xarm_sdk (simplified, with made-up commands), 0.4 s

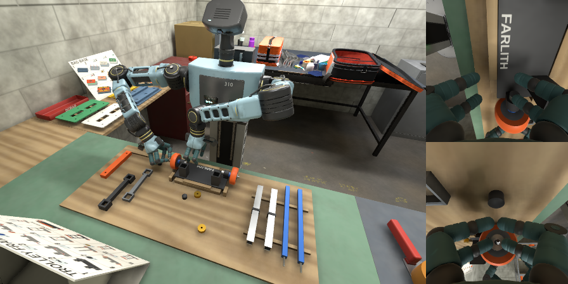R 325 -178 35, 0 58 -82, -100 1 0, 3, tips 19 -11 107, 19 8 106, -19 14 110, -19 -14 110. L 292 -56 58, 7 -7 -99, 100 0 7, 44, tips 19 30 115, 19 -30 114, -19 -30 114, -19 30 114. Base. Camera 927 222 652, -78 -24 -58, -31 95 3
right.set_servo_cartesian([324.8, -178.4, 35.0, 179.8, 35.2, -90.6])
right.set_gripper_position(20)
right.move_thumb(18.6, -10.7, 107.2)
right.move_index(18.6, 8.2, 105.6)
right.move_middle(-18.6, 13.9, 109.9)
right.move_ring(-18.6, -13.5, 109.7)
left.set_servo_cartesian([291.7, -56.3, 58.2, 175.7, 4.0, 89.4])
left.set_gripper_position(338)
left.move_thumb(18.6, 30.3, 114.6)
left.move_index(18.6, -30.3, 114.4)
left.move_middle(-18.6, -30.0, 114.3)
left.move_ring(-18.6, 30.3, 114.5)
base.move(0.0, 0.0, 0.0)

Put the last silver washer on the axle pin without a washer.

right.set_servo_cartesian([324.8, -172.8, 31.9, 179.7, 38.0, -90.6])
right.set_gripper_position(0)
right.move_thumb(18.6, 3.4, 94.2)
right.move_index(18.6, -9.3, 87.0)
right.move_middle(-18.6, -10.3, 85.8)
right.move_ring(-18.6, 9.4, 85.7)
left.set_servo_cartesian([291.6, -56.2, 58.2, 175.9, 4.0, 89.4])
left.set_gripper_position(335)
left.move_thumb(18.6, 30.5, 114.8)
left.move_index(18.6, -30.2, 114.5)
left.move_middle(-18.6, -30.3, 114.8)
left.move_ring(-18.6, 30.3, 114.6)
